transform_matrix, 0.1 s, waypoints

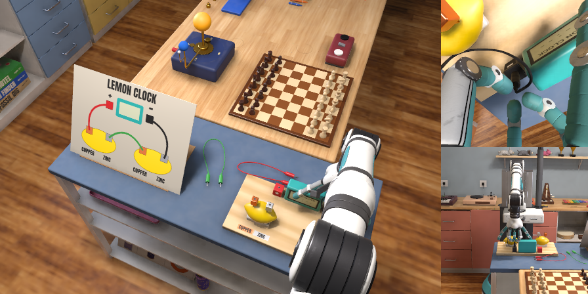R 666 -16 91, 1 0 -100, 100 1 1, 18, tips 0 -17 132, 101 -34 139, 10 14 132, -10 13 132, -98 -32 141. Base. Camera 61 56 1008, 55 26 -79, 42 -91 0
matrix: -0.013 1.000 0.010 0.666 1.000 0.013 0.002 -0.016 0.001 0.011 -1.000 0.091; gripper: 0.018; thumb: 0.000 -0.017 0.132; index: 0.101 -0.034 0.139; middle: 0.010 0.014 0.132; ring: -0.010 0.013 0.132; little: -0.098 -0.032 0.141
base: 0.000 0.000 0.000

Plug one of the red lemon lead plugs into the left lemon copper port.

matrix: -0.017 1.000 0.005 0.666 1.000 0.017 -0.001 -0.016 -0.001 0.005 -1.000 0.156; gripper: 0.027; thumb: 0.000 -0.022 0.133; index: 0.112 -0.037 0.130; middle: 0.013 0.018 0.133; ring: -0.013 0.018 0.133; little: -0.112 -0.037 0.130
